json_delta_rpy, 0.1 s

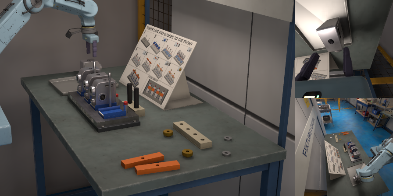R 631 309 139, 0 0 -100, -6 100 0, 65. Base. Camera -64 -1854 707, 40 86 -33, 91 -42 0

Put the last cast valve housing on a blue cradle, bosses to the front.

{"arm": {"position": {"x": 1.0, "y": -0.6, "z": -8.0}}}
